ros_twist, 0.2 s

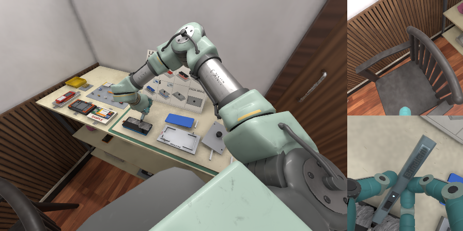R 600 -206 93, 36 -43 -83, -82 -58 -5, 9, tips 0 -19 146, 6 7 143, -6 7 143. L 353 490 335, 79 20 -58, 35 -92 16, 142, tips 0 82 147, 71 -41 147, -71 -41 147. Base. Head -33 47. Camera 93 -43 577, 57 -38 -73, -55 -83 0

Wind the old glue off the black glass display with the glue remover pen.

right_twist: {linear: {x: -0.019, y: -0.011, z: -0.001}, angular: {x: 0.00, y: 0.00, z: 0.00}}
right_gripper: {position: 0.000}
right_thumb: {thumb_x: 0.000, thumb_y: 0.000, thumb_z: 0.000}
right_index: {index_x: 0.000, index_y: 0.000, index_z: 0.000}
right_middle: {middle_x: 0.000, middle_y: 0.000, middle_z: 0.000}
left_twist: {linear: {x: 0.000, y: 0.000, z: 0.000}, angular: {x: 0.00, y: 0.00, z: 0.00}}
left_gripper: {position: 0.142}
left_thumb: {thumb_x: 0.000, thumb_y: 0.000, thumb_z: 0.000}
left_index: {index_x: 0.000, index_y: 0.000, index_z: 0.000}
left_middle: {middle_x: 0.000, middle_y: 0.000, middle_z: 0.000}
cmd_vel: {linear: {x: 0.000, y: 0.000}, angular: {z: 0.00}}
head: {pan: 0.00, tilt: 0.00}
